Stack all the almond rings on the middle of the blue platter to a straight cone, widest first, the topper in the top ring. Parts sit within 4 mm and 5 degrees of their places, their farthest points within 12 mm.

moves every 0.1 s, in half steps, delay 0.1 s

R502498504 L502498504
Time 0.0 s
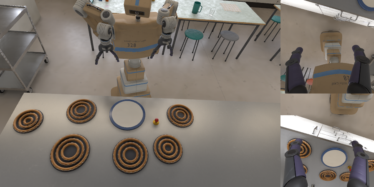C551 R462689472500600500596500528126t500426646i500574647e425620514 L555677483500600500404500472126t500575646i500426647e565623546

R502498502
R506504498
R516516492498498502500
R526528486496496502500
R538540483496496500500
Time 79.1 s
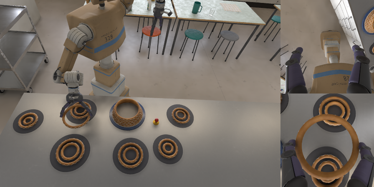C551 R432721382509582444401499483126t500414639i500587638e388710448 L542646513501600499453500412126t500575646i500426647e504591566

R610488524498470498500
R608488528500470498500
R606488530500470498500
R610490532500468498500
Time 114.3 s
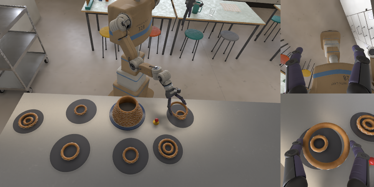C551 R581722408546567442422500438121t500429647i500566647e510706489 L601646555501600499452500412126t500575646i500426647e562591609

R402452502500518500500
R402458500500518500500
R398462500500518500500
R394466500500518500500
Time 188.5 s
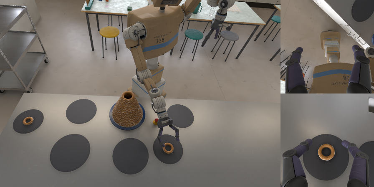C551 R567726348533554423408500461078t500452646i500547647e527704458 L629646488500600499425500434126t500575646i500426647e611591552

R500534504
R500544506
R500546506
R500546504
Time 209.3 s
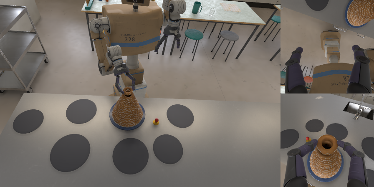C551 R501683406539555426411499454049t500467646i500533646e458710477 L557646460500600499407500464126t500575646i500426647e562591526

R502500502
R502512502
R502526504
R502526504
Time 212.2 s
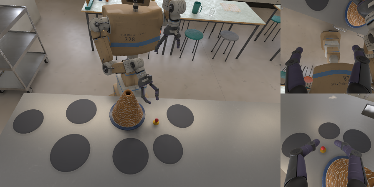C551 R542698397545555430416499446038t500472647i500527647e467701471 L557646460500600499407500464126t500575646i500426647e562591526

R542588477500512498500e512488494
R530590482500512498500e518494502
R522592488500514500500
R512576494498514500500
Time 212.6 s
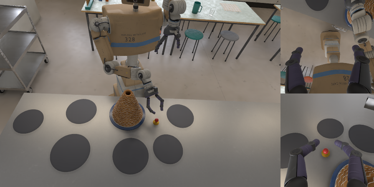C551 R549717393539555426411500454039t500472647i500527647e470699471 L557646460500600499407500464126t500575646i500426647e562591526

R506560498498512500500
R502532502
R498510504
hold
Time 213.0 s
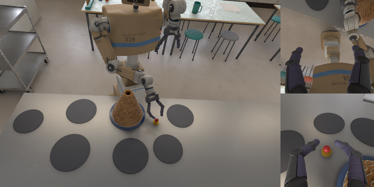C551 R550726392535554423409499458039t500472647i500527647e473699473 L557646461500600499407500464126t500575646i500426647e562591526

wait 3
R498496502
hold
hold
R498496502
hold
hold
R498514502
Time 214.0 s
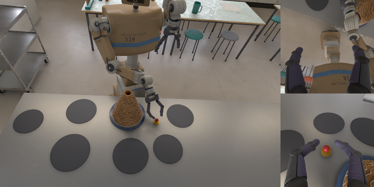C551 R550726392535554424409499458039t500472647i500527647e473699473 L557646461500600499407500464126t500575646i500426647e562591526

R500530502502500498500
R500536504
R498532504
R498530502
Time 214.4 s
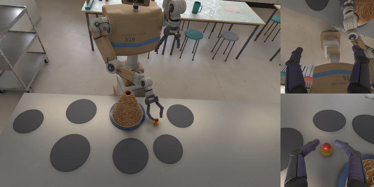C551 R550732392535555424409501458039t500472647i500527647e474700475 L557646461500600499407500464126t500575646i500426647e562591526

R498524502t500507500i500494500
R498514502t500513500i500488500
Rt500503499i500497499
R500498504t500507498i500490497
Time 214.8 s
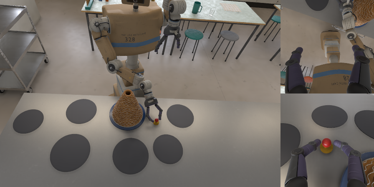C551 R550737392535555424409501458024t500480647i500521647e474701475 L557646461500600499407500464126t500575646i500426647e562591526

Ri500495499
Rt500510498i500488497
Rt500514496i500482494
Rt500514495i500479492
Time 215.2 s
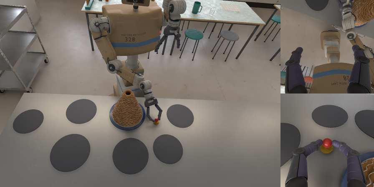C551 R550737392535555424409501458021t500482646i500519646e474701475 L557646461500600499407500464126t500575646i500426647e562591526

hold
R498492502
R498478502
R498460502e492494488
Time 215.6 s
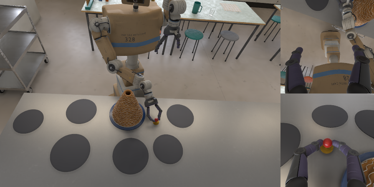C551 R550737392535555424409501458020t500482646i500519646e474701475 L557646461500600499407500464126t500575646i500426647e562591526

R496442504500496500500e484494482
R494426504500490500500
R488412506500488500500
R478402506500488500500
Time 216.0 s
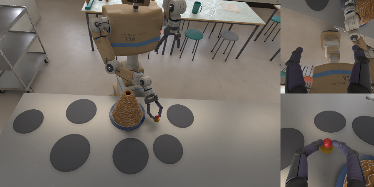C551 R549724392539555426411501454020t500482646i500519646e469701472 L557646461500600499407500464126t500575646i500426647e562591526

R470400508498488500500
R464404511500488500500
R458404515500492500500
R452406517500494500500
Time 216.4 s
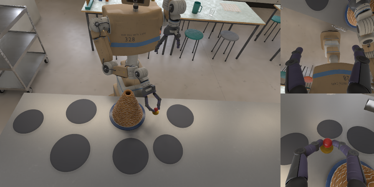C551 R543704394545555429415501447020t500482646i500519646e466701471 L557646461500600499407500464126t500575646i500426647e562591526

R444412517500496500500
R440420519
R436422523
R434428523500502500500
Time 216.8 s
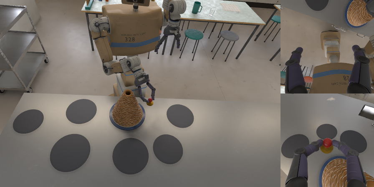C551 R530686398547554430417501445020t500482646i500519646e468702472 L557646461500600499407500464126t500575646i500426647e562591526

R428434525500504500500
R422440527500506500500e512490496
R418450529500510502500e506492494
R418464529502512502500e494496492
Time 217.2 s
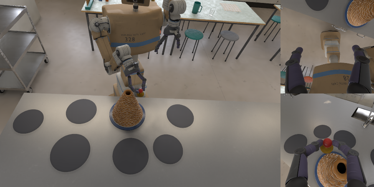C551 R514673402545554429415501447020t500482646i500519646e471700472 L557646460500600499407500464126t500575646i500426647e562591526

R434488523502510500500
R456510515502508500500
R478512510
hold
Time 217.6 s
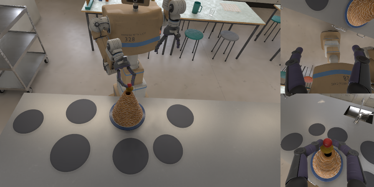C551 R501672406540555426412501453020t500482646i500519646e468703473 L557646461500600499407500464126t500575646i500426647e562591526

hold
R502498502
R500500502
R500516504
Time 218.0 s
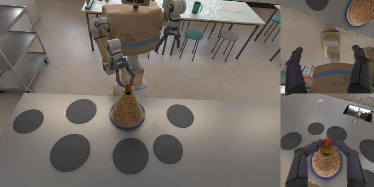C551 R501673406539555426412501453020t500482646i500519646e468703473 L557646460500600499407500464126t500575646i500426647e562591526

R502530504
R502530504
R500522504
R500516504
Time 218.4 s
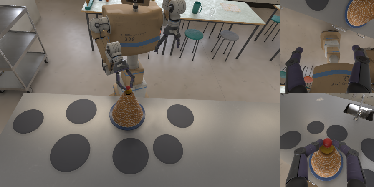C551 R501678406539555426412501453020t500482646i500519646e465707477 L557646461500600499407500464126t500575646i500426647e562591526

R500514504t500509497i500484494
Rt500503499i500495498
Rt500499500i500501500
Rt500497500i500503500
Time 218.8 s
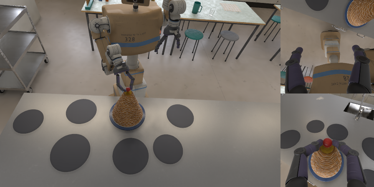C551 R501681407540555426412501453021t500482646i500519646e464708479 L557646461500600499407500464126t500575646i500426647e562591526

R502498502t500495500i500505500
Rt500494500i500505500
Ri500503500
Rt500498500
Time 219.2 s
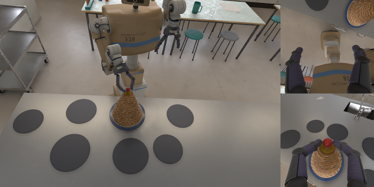C551 R501681406539555426412501453031t500476646i500524646e464708479 L557646460500600499407500464126t500575646i500426647e562591526

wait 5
R502498504
hold
hold
hold
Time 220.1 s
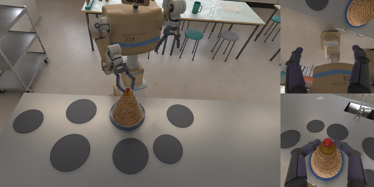C551 R501681407539555426412501453033t500475646i500525646e464708479 L557646460500600499407500464126t500575646i500426647e562591526

R500480502t500488500i500512500
R502460502t500487500i500514500
R502438502i500512500
R502428504
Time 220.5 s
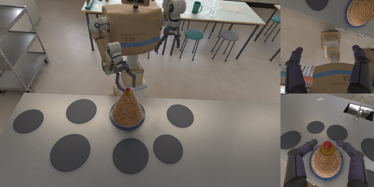C551 R501674406539555426412501453056t500463646i500536647e467704474 L557646460500600499407500464126t500575646i500426647e562591526

R500434504
R500450504t500499500
R500470504
hold
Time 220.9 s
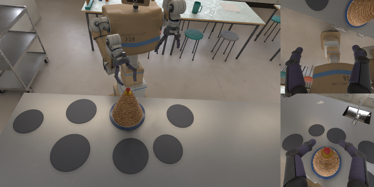C551 R501664407539555426412501453059t500462646i500538646e470696468 L557646460500600499407500464126t500575646i500426647e562591526

hold
R502496502
hold
hold
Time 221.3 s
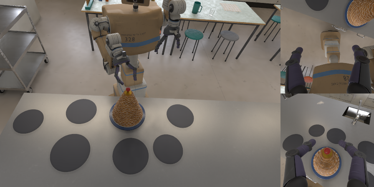C551 R501664406539555426412501453059t500461646i500538646e470696468 L557646460500600499407500464126t500575646i500426647e562591526

hold
hold
hold
hold
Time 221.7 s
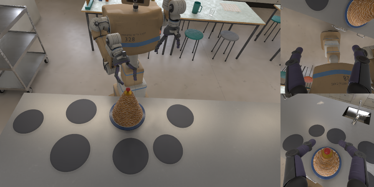C551 R501664406539555426412501453059t500461646i500538646e470696468 L557646460500600499407500464126t500575646i500426647e562591526

done
